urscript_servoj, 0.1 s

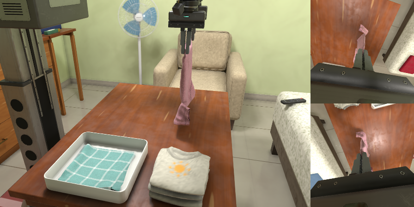R joints 107 5 -118 73 -69 24 68, 605 -102 320, 0 0 -100, -100 0 0, 3. L joints 107 8 -118 74 -70 23 66, 606 124 320, -1 0 -100, 100 -1 -1, 3. Torso joints 835. Camera 677 -901 510, -19 88 -44, 98 21 0
servoj([1.8683, 0.0877, -2.0672, 1.2695, -1.2102, 0.4206, 1.1858]) # right
rq_move(247) # right
servoj([1.8696, 0.1383, -2.0663, 1.2974, -1.2147, 0.4087, 1.1509]) # left
rq_move(248) # left
set_torso([0.835])

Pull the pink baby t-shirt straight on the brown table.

servoj([1.8451, 0.1157, -2.0469, 1.3472, -1.1915, 0.3460, 1.2392]) # right
rq_move(252) # right
servoj([1.8475, 0.1663, -2.0479, 1.3801, -1.1954, 0.3281, 1.2081]) # left
rq_move(254) # left
